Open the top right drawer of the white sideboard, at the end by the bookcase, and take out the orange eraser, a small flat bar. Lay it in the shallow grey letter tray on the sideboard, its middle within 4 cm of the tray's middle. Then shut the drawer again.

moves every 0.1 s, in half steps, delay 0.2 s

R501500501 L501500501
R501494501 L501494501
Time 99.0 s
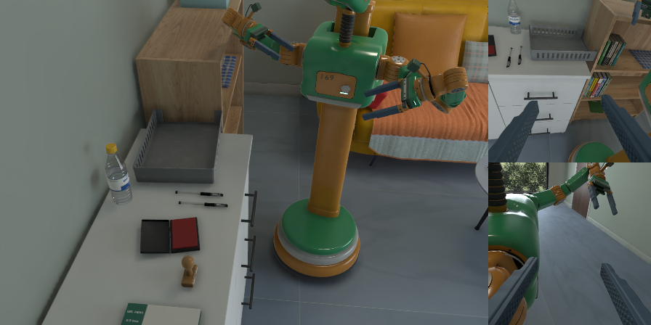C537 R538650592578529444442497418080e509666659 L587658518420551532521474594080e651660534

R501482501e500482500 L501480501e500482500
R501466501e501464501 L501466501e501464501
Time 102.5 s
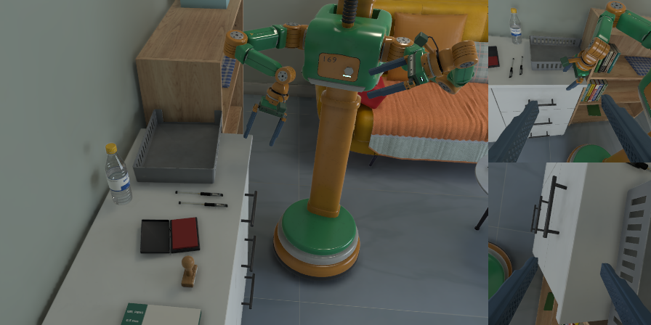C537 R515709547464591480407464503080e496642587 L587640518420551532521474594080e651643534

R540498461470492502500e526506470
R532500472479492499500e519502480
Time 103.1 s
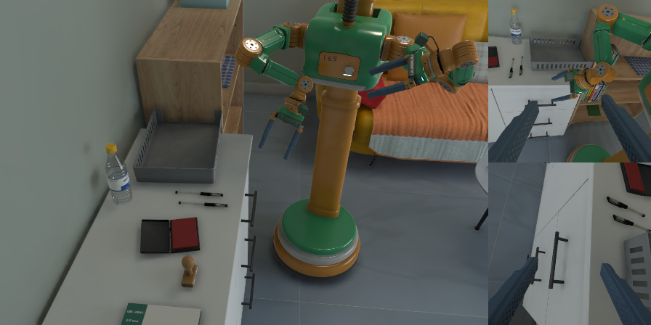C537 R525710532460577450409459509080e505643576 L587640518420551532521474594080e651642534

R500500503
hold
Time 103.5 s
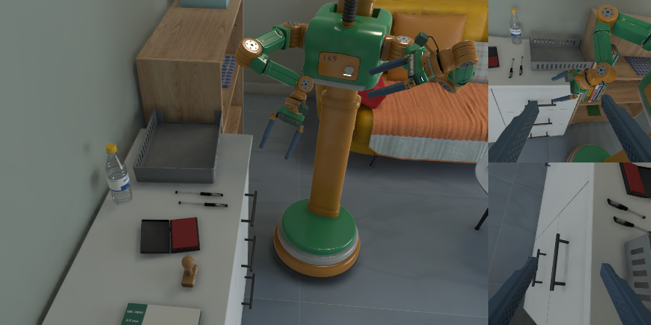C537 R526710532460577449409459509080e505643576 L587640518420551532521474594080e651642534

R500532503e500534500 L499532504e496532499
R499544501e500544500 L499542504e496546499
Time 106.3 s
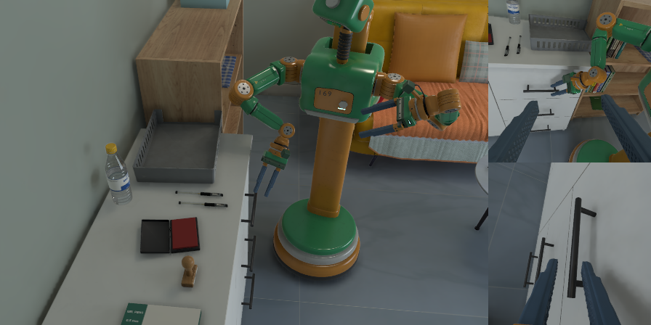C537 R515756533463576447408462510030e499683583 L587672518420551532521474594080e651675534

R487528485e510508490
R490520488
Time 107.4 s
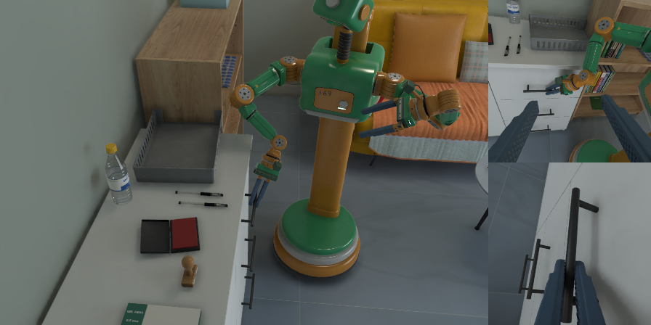C537 R510765529463576446408463510012e500686583 L587672518420551532521474594080e651674534

hold
R511502500
R534502496
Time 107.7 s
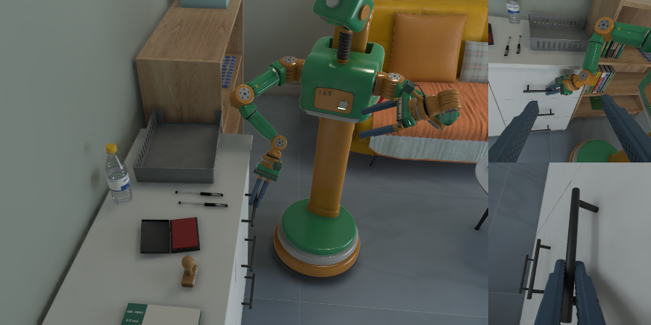C537 R510765529463576446408463510012e500686583 L587672518420551532521474594080e651674534

R561502494
R585502492
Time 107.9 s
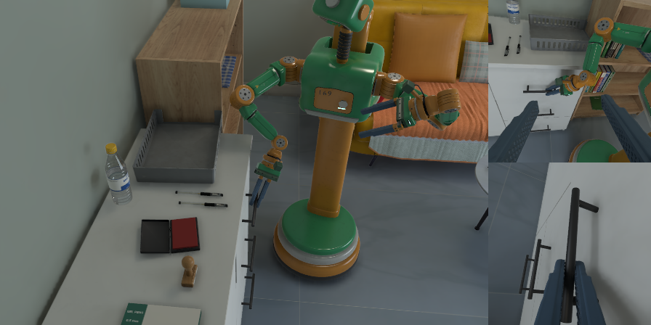C537 R511765529463576446408462510012e501687583 L586672518420551532521474594080e651674534

R596502489499498499500
R599500489
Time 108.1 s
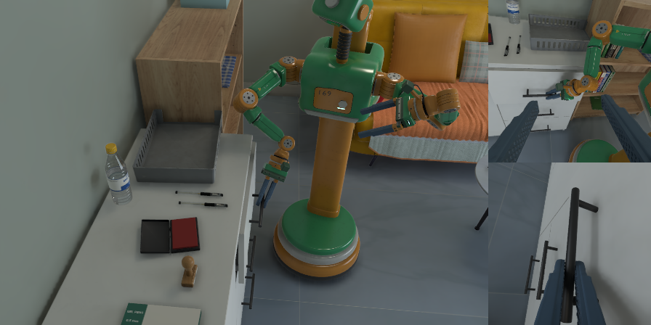C537 R518765528462576447408462510012e504688579 L586673518421551532521474594080e651674534

R599500489
R597500488
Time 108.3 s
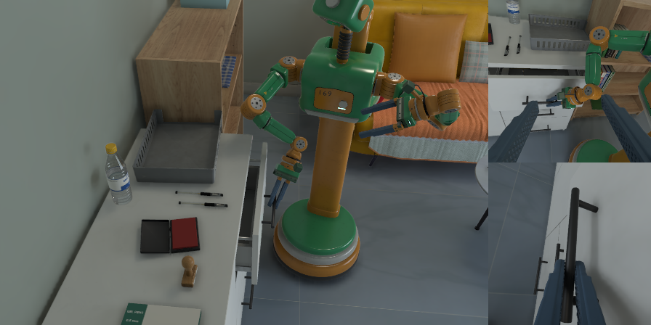C537 R529765527462576447408461510012e510691575 L587672518420551532521474594080e651674534

R597500488
R599500486
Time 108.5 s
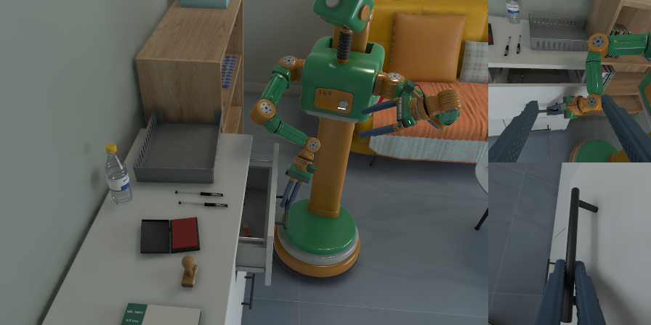C537 R540765526462576447408461510012e518694571 L587672518420551532521474594080e651674534

R597500488
R594500488
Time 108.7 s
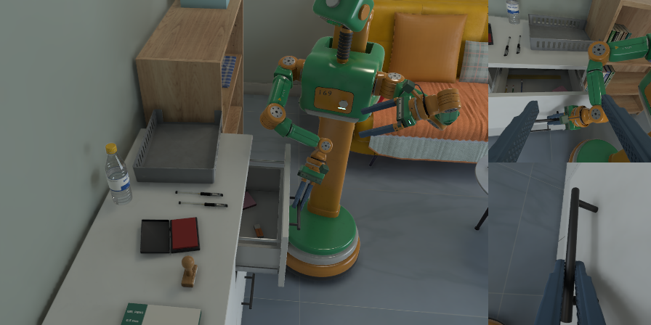C537 R550765525462576447408461510012e526697568 L587672519420551532521474594080e651674534

R583500488
R563500488
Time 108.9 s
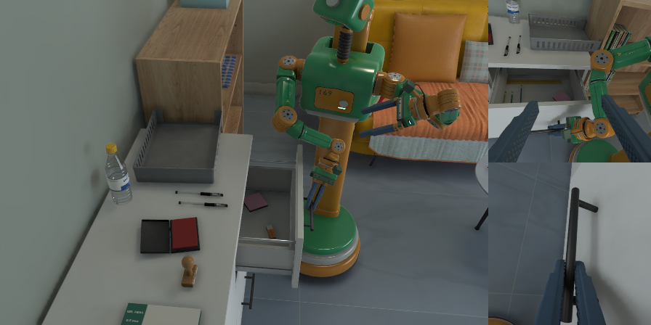C537 R561765524462576447408461510012e536699567 L587672519420551532521474594080e651674534

R538500492
R514500494
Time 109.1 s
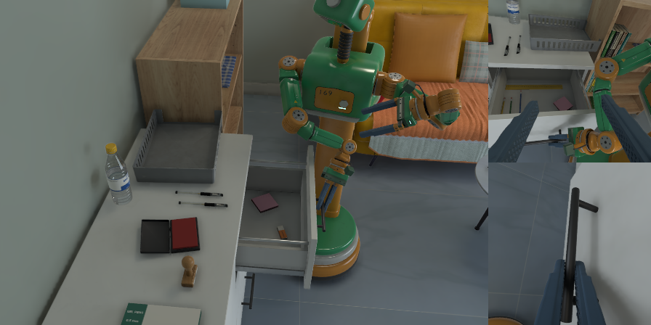C537 R570765523462576447408461510012e545700567 L587672518420551532521474594080e651674534

hold
hold
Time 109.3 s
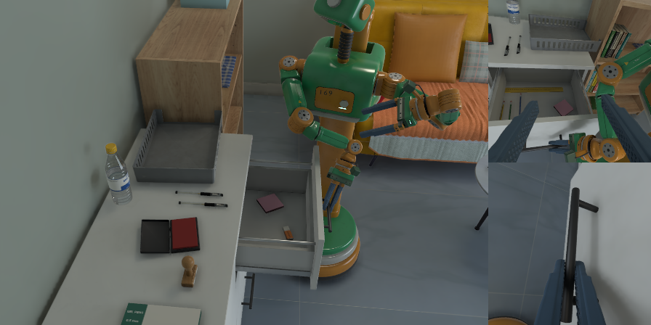C537 R573765523463576447408462510012e550701567 L587672518420551532521474594080e651674534

hold
R499500501500500500500
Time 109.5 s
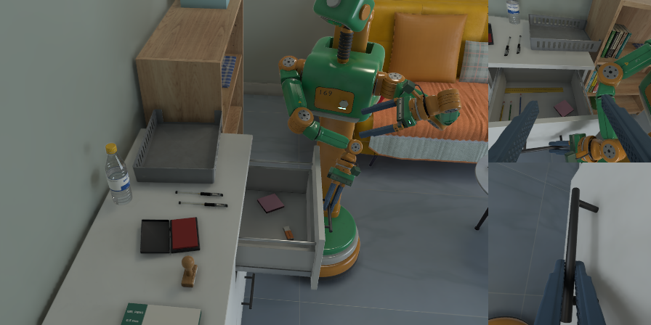C537 R573765523463576447408462510012e550701567 L587672518420551532521474594080e651674534

hold
hold
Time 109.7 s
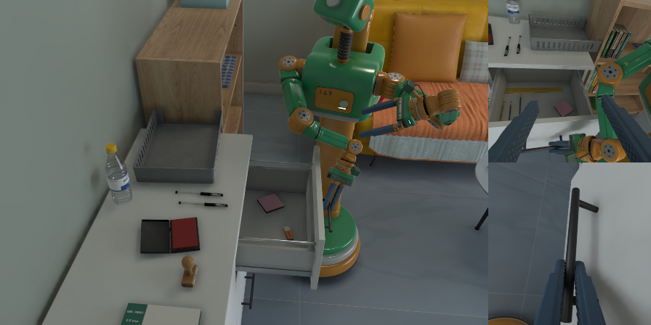C537 R573765523463576447408462510012e550701567 L587672518420551532521474594080e651674534

hold
R500498503
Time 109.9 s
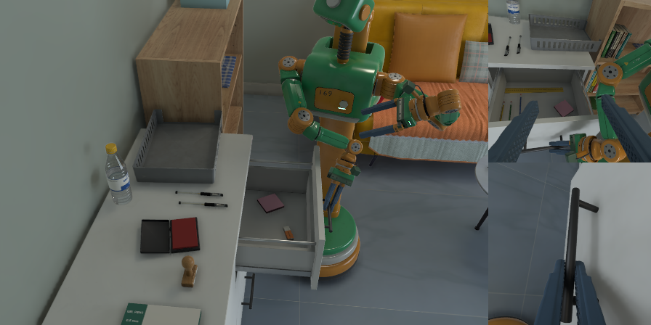C537 R573765523463576447408462510012e550701567 L587673518420551532521474594080e651674534

hold
hold
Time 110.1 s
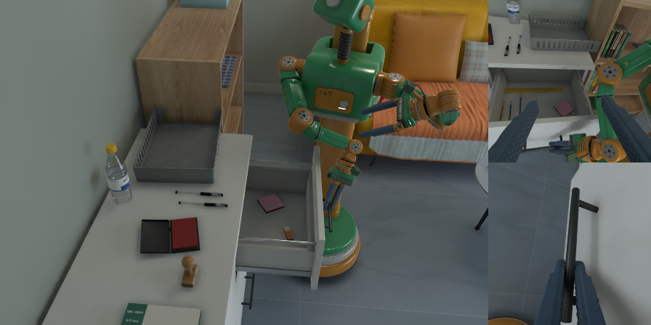C537 R573765523463576447408462510012e550701567 L587672518420551532521474594080e651674534

hold
R499498501500500500518
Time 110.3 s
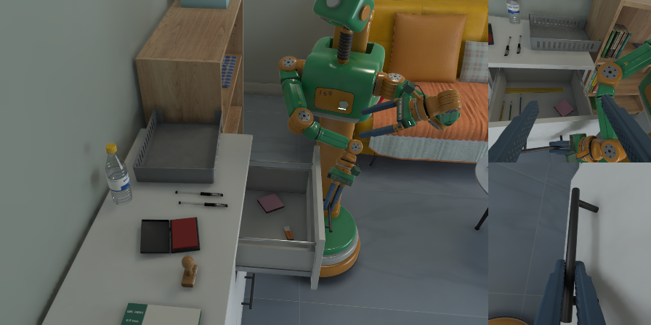C537 R573765523463576447408462510012e550701567 L587673518420551532521474594080e651674534

hold
R499500504
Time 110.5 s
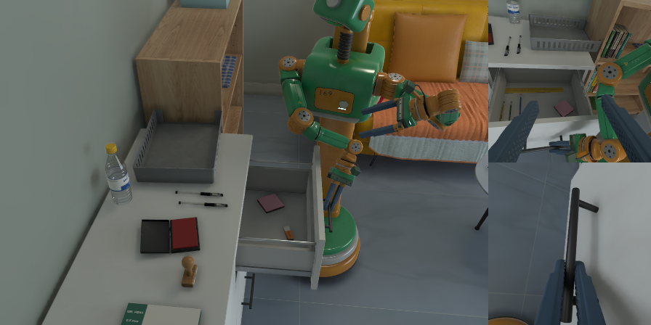C537 R573765523463576447408462510012e550701567 L587673518420551532521474594080e651674534

hold
R500496503
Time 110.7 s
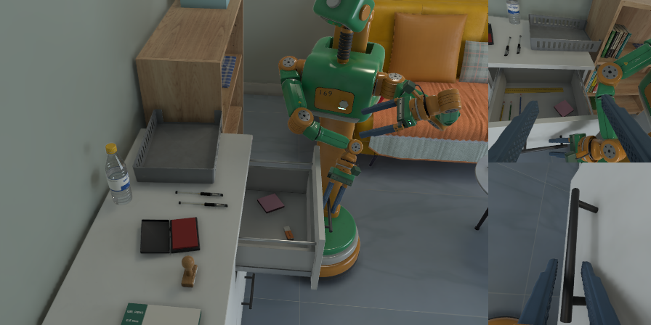C537 R573765523463576447408462510030e550701567 L587672518420551532521474594080e651674534

R504480510499500499500
R513460518496500496500
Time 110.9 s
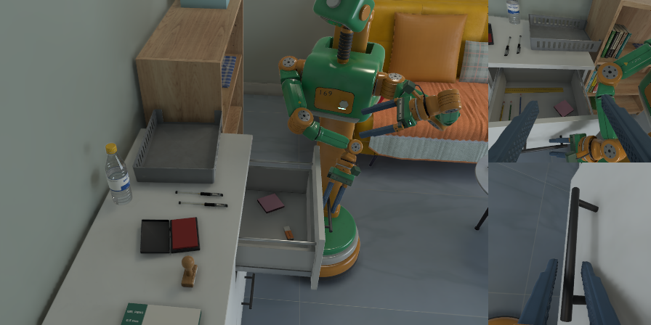C537 R573765523463576447408462510030e550701567 L587673518420551532521474594080e651674534

R517434517494500489500
R520414511492502479500e474456481
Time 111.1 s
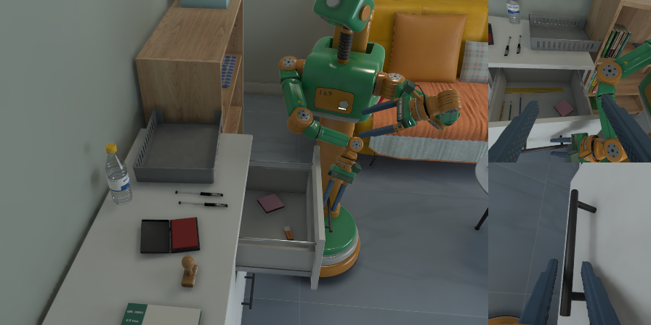C537 R574762524464576446408463510030e550700567 L587673518420551532521474594080e651674534

R516404504491504472500e470432477
R510400498489504471500e463426481
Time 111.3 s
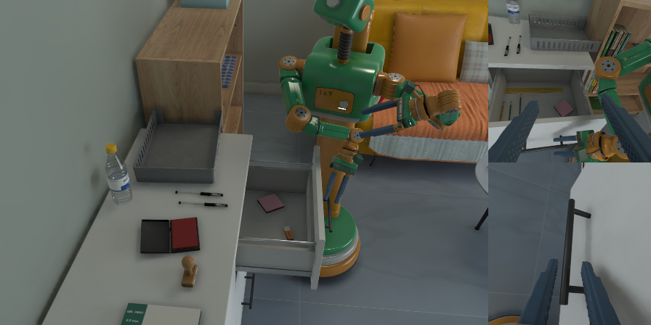C537 R577754526468577444406469510030e548697566 L587672518420551532521474594080e651674534

R490402493489504471500e446426490
R466410492491504472500e426440502 L499500504
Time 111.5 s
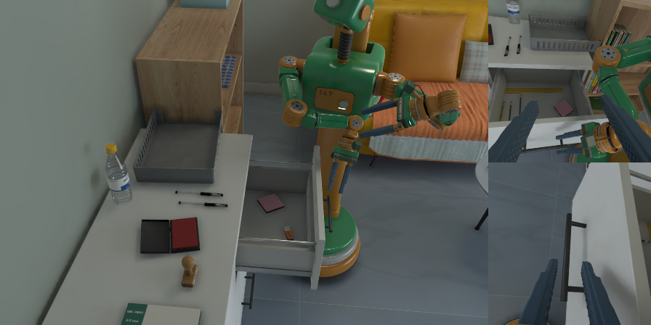C537 R579743526476578442403480513030e544690563 L587673518420551532521474594080e651674534

R436436492494504480500e411462515
R409460491498504490500
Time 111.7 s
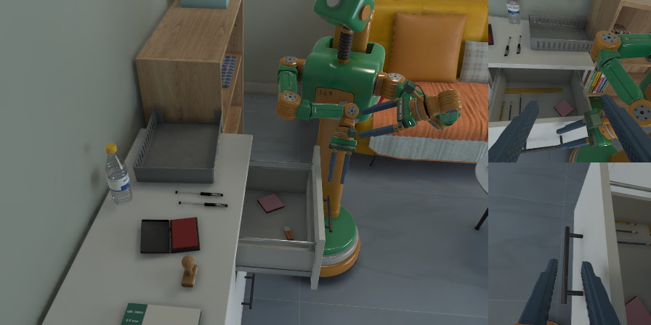C537 R577732525485578439401492514030e538682562 L587673518420551532521474594080e651675534

R398480491501504496500
R397490493501504499500
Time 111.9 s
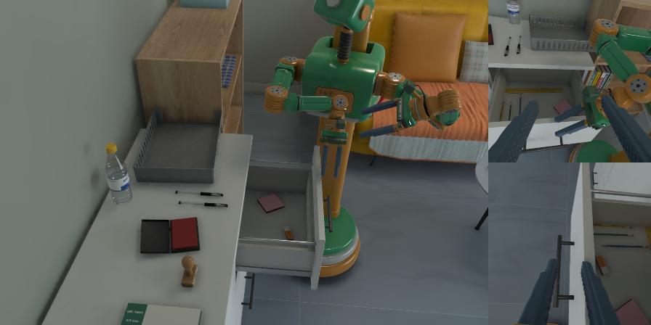C537 R569726524489578438401499515030e528678563 L587673518420551532521474594080e651675534

R398492494503504500500
R404494494503504500500
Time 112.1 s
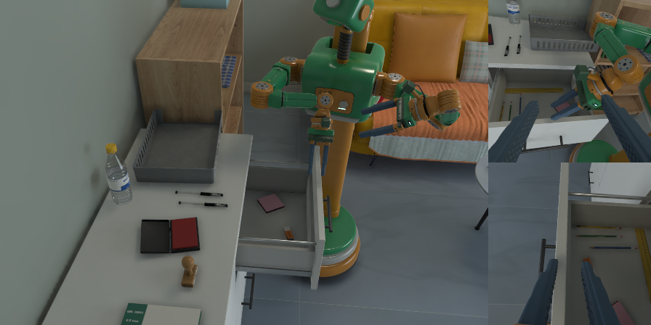C537 R558724523490578439401500516030e516676568 L587673518420551532521474594080e651675534

R422496495
R445496497
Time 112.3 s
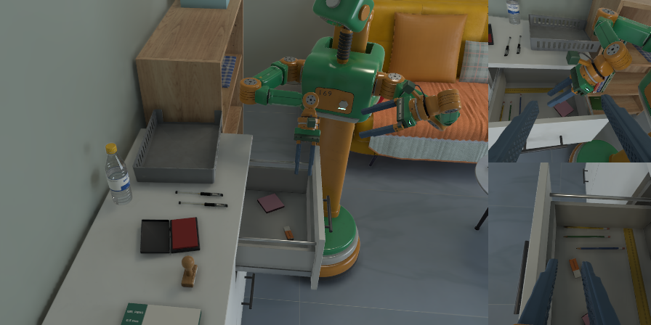C537 R547723522490579439401501517030e507676574 L587673518420551532521474594080e651675534

R472498498
hold
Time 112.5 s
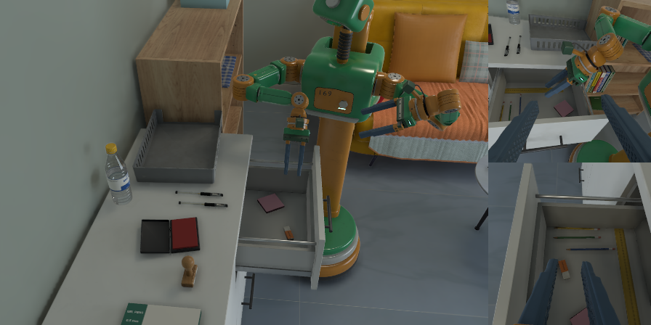C537 R539723521490579440402501518030e501676580 L587673518420551532521474594080e651675534

hold
hold
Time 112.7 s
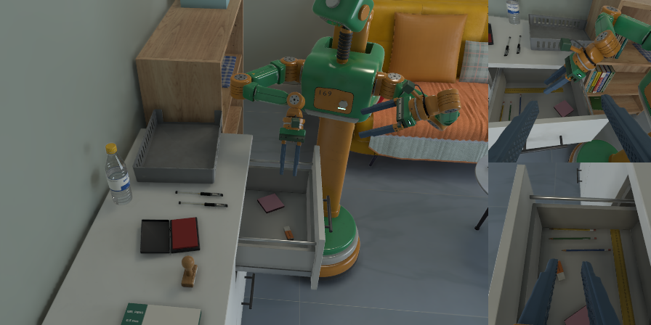C537 R537723521490579440402501518030e500676582 L587673518420551532521474594080e651675534

hold
hold
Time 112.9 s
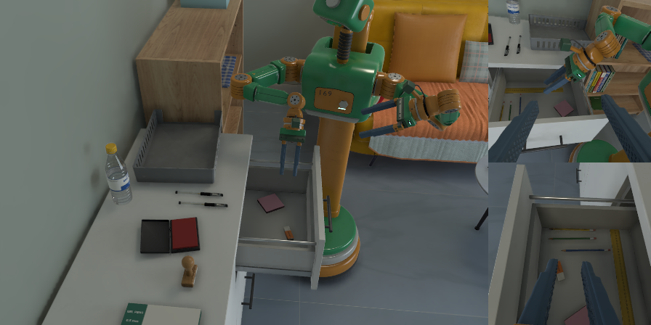C537 R537723521489579440402501518030e500676582 L587673518420551532521474594080e651675534

R499498504
hold
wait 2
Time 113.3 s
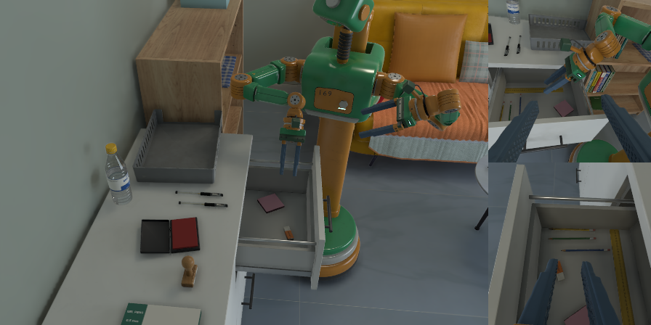C537 R537723521489579440402500518030e500676582 L587673518420551532521474594080e651675534

R501524499500494500508
R504552493500488500500
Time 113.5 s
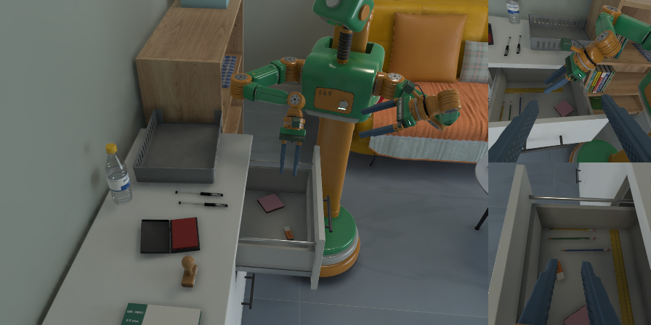C537 R537723521489579440402500518030e500676582 L587673518420551532521474594080e651675534

R507578487500480500500
R507594484497474500500
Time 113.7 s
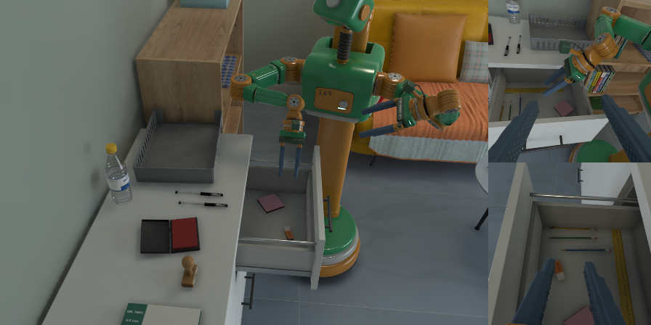C537 R538727521491579439401500515038e499677583 L587673518420551532521474594080e651675534

R507600484497474500500
R508602486497474500500
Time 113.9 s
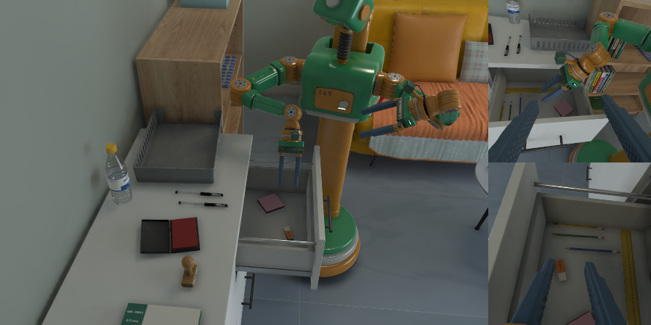C537 R538736518496579439400500507038e499682583 L587673518420551532521474594080e651675534

R511602486497472500500
R510594487497474500500
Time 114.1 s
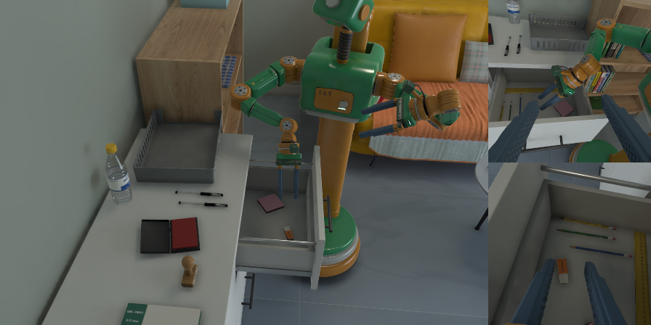C537 R539747516502578438400500498038e499688585 L587673518420551532521474594080e651675534

R507572490497480500500
R506550494499486499500
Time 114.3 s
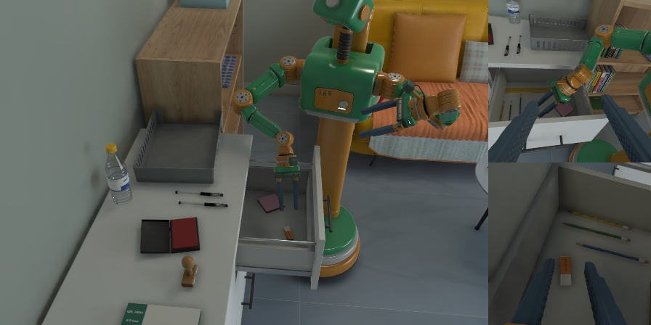C537 R540758514508578438401500488038e501693585 L587673518420551532521474594080e651675534

R501524499e508506494
Re503498494
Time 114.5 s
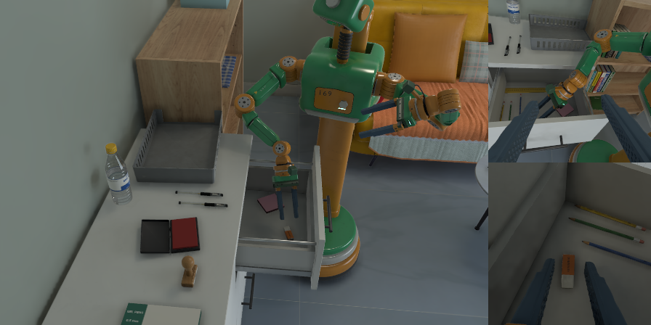C537 R541766513512577438402500481038e503697585 L587673518420551532521474594080e651675534

R500500503
hold
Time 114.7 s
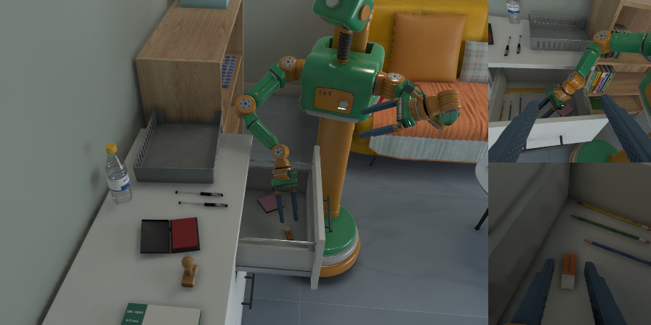C537 R541767513513577438402500479038e503698585 L587673518420551532521474594080e651675535

R500502500
R500516497
